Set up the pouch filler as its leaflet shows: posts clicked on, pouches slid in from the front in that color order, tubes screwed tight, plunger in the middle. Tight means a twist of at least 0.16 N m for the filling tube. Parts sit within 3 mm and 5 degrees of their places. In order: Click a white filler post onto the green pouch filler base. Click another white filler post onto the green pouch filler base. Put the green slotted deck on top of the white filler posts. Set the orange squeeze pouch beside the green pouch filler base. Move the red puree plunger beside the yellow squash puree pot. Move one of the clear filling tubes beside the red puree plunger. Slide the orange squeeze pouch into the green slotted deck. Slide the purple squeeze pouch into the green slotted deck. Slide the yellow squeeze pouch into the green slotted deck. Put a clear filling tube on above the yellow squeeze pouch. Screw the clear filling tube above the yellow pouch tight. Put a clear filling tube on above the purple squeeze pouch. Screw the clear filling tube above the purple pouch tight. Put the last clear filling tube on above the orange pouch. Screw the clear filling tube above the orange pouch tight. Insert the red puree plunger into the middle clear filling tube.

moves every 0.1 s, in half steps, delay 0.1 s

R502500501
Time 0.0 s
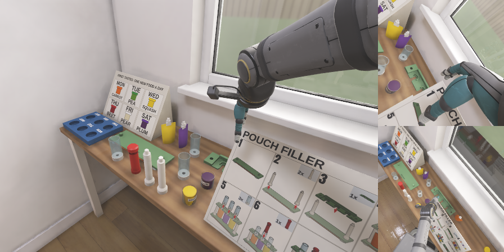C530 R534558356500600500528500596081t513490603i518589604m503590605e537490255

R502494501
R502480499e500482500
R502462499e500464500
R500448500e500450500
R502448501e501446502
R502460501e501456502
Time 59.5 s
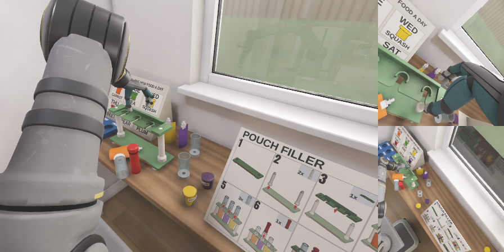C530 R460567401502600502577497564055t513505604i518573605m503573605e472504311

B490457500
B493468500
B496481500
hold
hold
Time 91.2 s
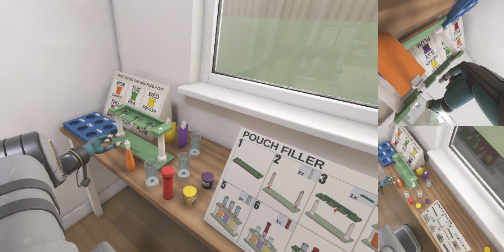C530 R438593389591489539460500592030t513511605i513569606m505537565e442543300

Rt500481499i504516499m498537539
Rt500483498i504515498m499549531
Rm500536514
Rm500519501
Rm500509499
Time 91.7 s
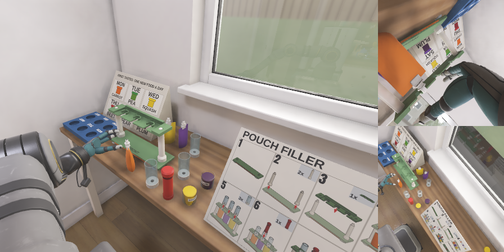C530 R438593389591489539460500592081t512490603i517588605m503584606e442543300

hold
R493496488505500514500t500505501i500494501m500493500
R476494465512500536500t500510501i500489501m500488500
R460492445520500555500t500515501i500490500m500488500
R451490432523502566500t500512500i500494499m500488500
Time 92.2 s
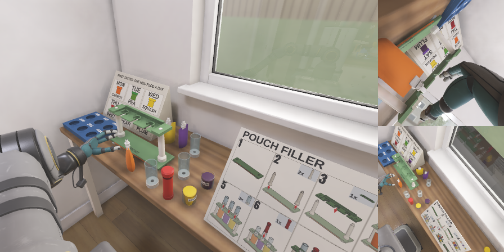C530 R435593385592501539461489591065t513499605i517577606m503577605e441539298

R457492440519504558500t500511500i500494499m500488500
R474494462512504536500t500512500i500490500m500488500
Rt500512500i500490500m500488500
Rt500511500i500489500m500495500
Rt500503500i500495500m500495500
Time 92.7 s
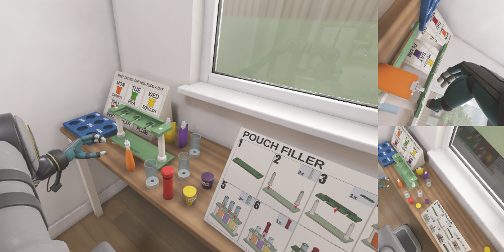C530 R429593377590521539468472590033t513517605i517564606m503560605e439534296

Rt500503500i500494500
Ri500497499m500498499
Ri500497500m500499500
Rt500502500i500497500m500499500 B501507500
Rt501506499i500495500m500498500 B504519500
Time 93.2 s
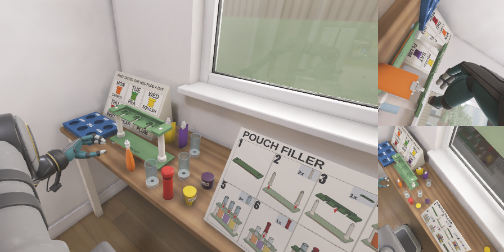C530 R429592378590521539468471590026t513520605i517558606m503558605e438534297

Rt500501500i501500500m499500500 B507532501
Rm500501500 B509543501
Ri500502500m500501500 B511553501
B512559502
B513561502
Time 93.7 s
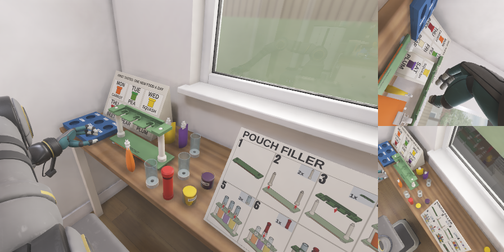C530 R412593397590521539467472590024t513521605i518557605m503558605e422534315

B513560501
B512557501
B510550501
B508540501
R503496498501500502500 B506528501
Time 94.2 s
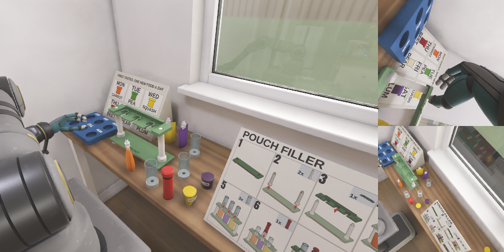C530 R392593419589521540467472590024t513521605i518557605m503558605e403534337

B503514501
hold
hold
hold
R501502502
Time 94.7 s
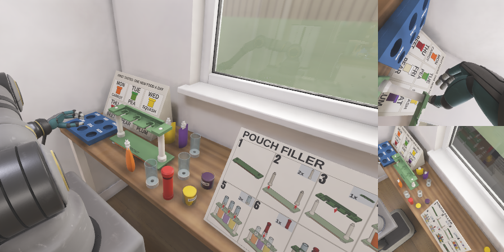C530 R390592421589521540467471590024t513521605i518557605m503558605e401534339

hold
hold
hold
R508498497501502504500
R535490484509506528500
R568482467518514557500
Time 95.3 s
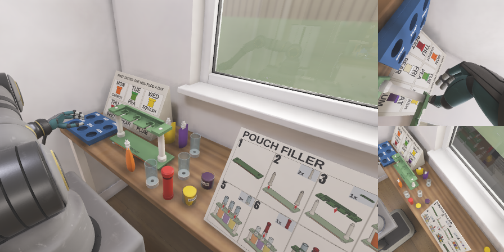C530 R391593420589525539469469590024t513521605i518557605m503558605e401532340

R591476455523522578500
R602474449523528585500
R605474447522536586500
R608474447519542586500
R609474449515548584500
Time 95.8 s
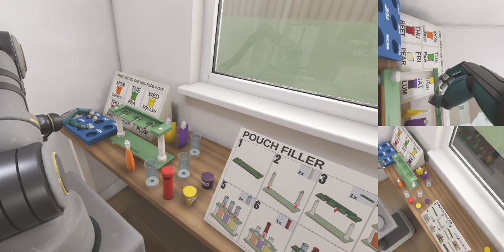C530 R410589410569566531511448585024t513521605i518557605m503558605e414510338

R609476449511552582500
R609476449504556579500
R609476449500558577500
R610478447494562575500
R607482450488562571500
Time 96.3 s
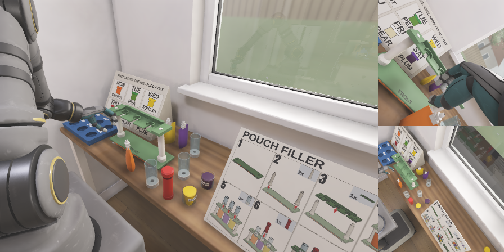C530 R431586399532594514567468567024t513521605i518557605m503558605e432492329

R596496455485558564500
R580510463487550552500
R553512478491532534500
R529508488
R512502496498506507500
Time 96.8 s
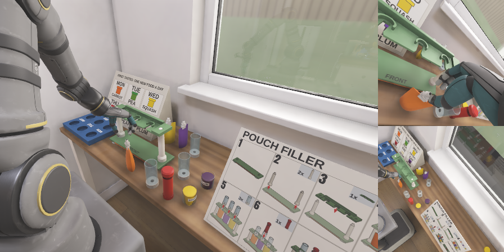C530 R445587392501600501590499544024t513521605i518557605m503558605e442487322

hold
hold
hold
R503518500499498498500
R501534502
R501542502
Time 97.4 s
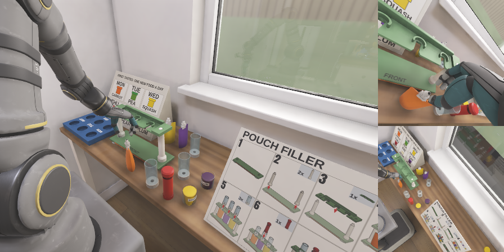C530 R445588391500600500590500544024t513521605i518557605m503558605e442488324

R500536500
R502524499
hold
hold
hold
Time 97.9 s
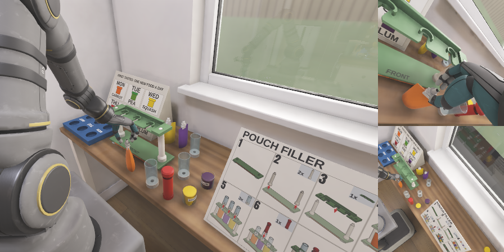C530 R445594392501600500590500544024t513521605i518557605m503558605e441490327

hold
Rt500506500i500495500m500495500
hold
R501498502t500506500i500494500m500495500
Rt500505500i500494500m500495500
Rt500505500i500494500m500495500
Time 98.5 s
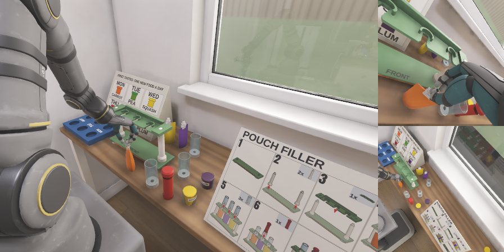C530 R445594392500600500590500544011t513528605i518551606m503552605e441490327

R502498499t500505500i500494500m500495500
Rt500505500i500494500m500495500
Rt500501499i500499499m500495500
Rt500500499m500495500
Rt500507498i500494498m500499499
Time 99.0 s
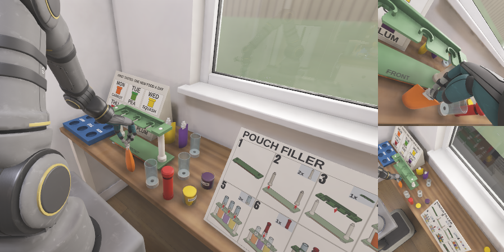C530 R445594392500600500590500544004t513529605i518547606m503545606e441490327

Rt500509498m500501499
hold
R502478499t501507498m500499499
R500438500500498500500
R481418514500492500500m501497499
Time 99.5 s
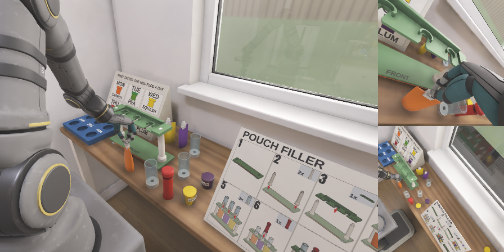C530 R445591392501600500590499544002t512532605i518545606m503547605e441488325

R447426540498480501500
R418452564498470501500
R398476581498462501500
R399490588500458500500
R403498595501456502500
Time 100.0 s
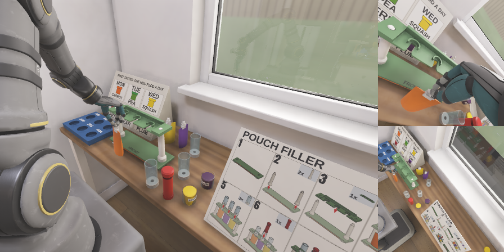C530 R429581404500600499579500561002t512531605i518545606m504547605e439490327

R436506595501458502500t502507498
R478518591501462502500i499495498
R511522572503470500500
R518516544
hold
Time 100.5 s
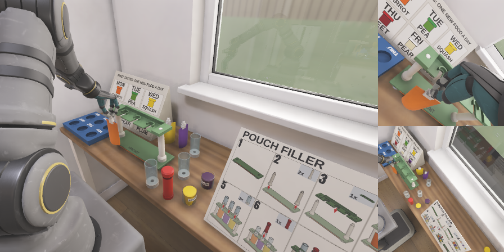C530 R423584421500600499562500579002t513531605i518545606m504546605e438497337

hold
hold
hold
R507500502503506500500
R512500509503510500500
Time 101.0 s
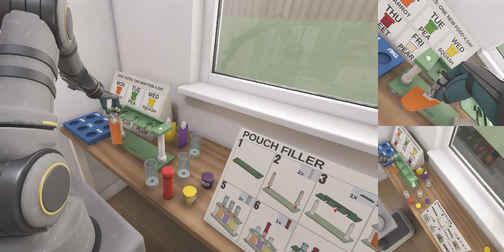C530 R424584422500600500561499579002t513531605i518545606m504546605e439498337

R515500514503514500500
R515500516503514500500
R515500516503512500500
R514500515
R511498512
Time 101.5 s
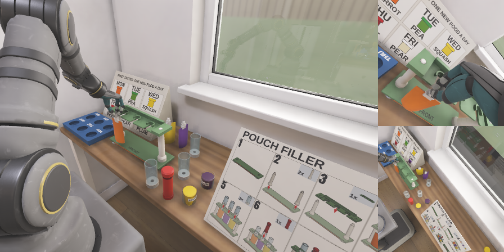C530 R426584425500600502568498573002t513531605i518545606m504546605e438500339

R509496508
R506494505
R505496504
R505496504
R505496504
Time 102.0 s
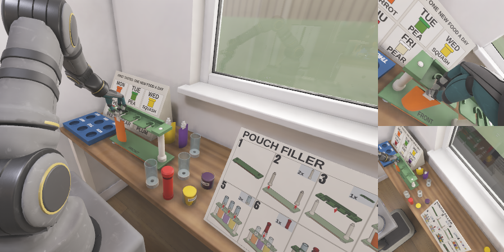C530 R427584426500600502568498573002t513531605i518545606m504546605e438501340

R508498507
R509498508
R512500513
R514500515
R518500517503500498500
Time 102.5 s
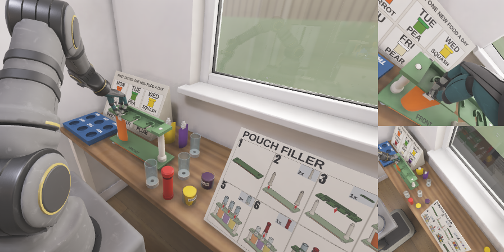C530 R429584428500600502568498573002t513531605i518545606m504546605e439502341

R516498518505500496500t503507498m500497498
R516498518506500495500
R515500516
R514500515505500496500
R512498513e508508507
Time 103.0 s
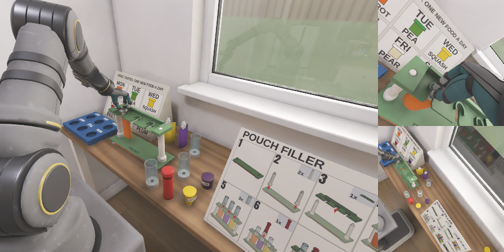C530 R432584432503600505568494573002t514531605i518545606m504545605e439503342

R509498508
hold
Rt501508498i500497500
hold
hold
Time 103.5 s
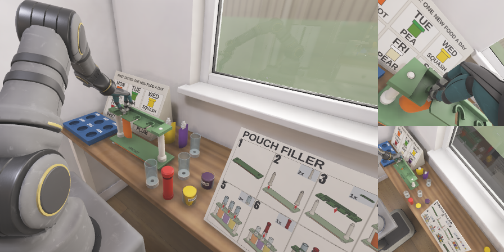C530 R433584433504600506568493573002t514530605i518543606m504545604e440504343

hold
R504498502501492502500
R504498502501484502500
R504498502500484500500
hold
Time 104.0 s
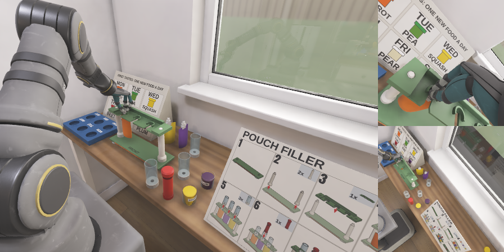C530 R433584433503600506564493577002t514529605i518543606m504544604e441503342

Rt501510497m499500500
hold
hold
Rt500505499i500499500
Rt500499500i500499500m501500500
Rt500499500i500501500m501501500
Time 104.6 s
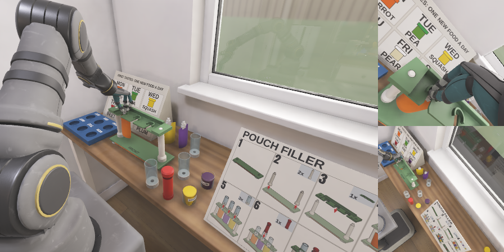C530 R433584433503600506562493578002t514529606i518543606m503544604e441503342

Rt500499500i500502501m500502500
Rt500499499i500504500m500503500
Rt501498499i500505500m500504500
Rt500495499i500510499m500507501
Rt500497499i500516500
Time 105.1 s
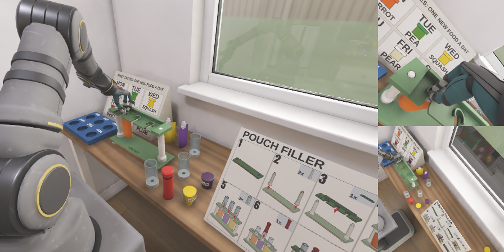C530 R433584433503600506562493578008t514525605i518543606m504548604e441503342

Rt499500500i500516498
Rt499502500i500509499
R502500499i500499500
Ri500496501
Rt500501500i500496501
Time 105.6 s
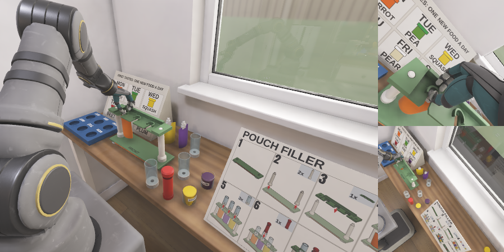C530 R433584433503600506562493578018t513524605i518557605m503553605e441503342

hold
hold
Ri500499500
R502492499500498500500t500498500i500502500m500503501
R504458499500488500500t500496500i500504500m500505501
R512426499500474500500m500504500
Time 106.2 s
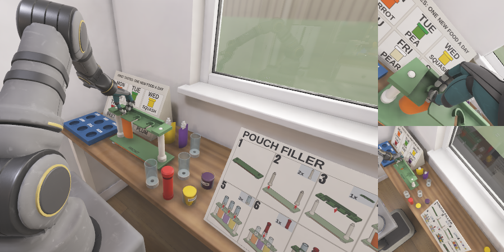C530 R433583433503600506562493578018t513524605i518554606m503555605e441502342

R546428498497450500500
R585454497493432498500
R619486496493422498500
R634508495494420499500
R641520495496422498500
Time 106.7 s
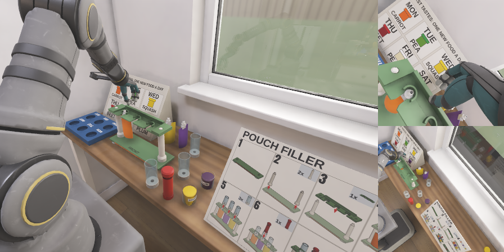C530 R446574433502600503526496596024t512521605i518557606m503558605e458496334

R642524496497422500500
R643522498498424501500
R645522497498424504500
R648522497498424504500
R644526495500426503500
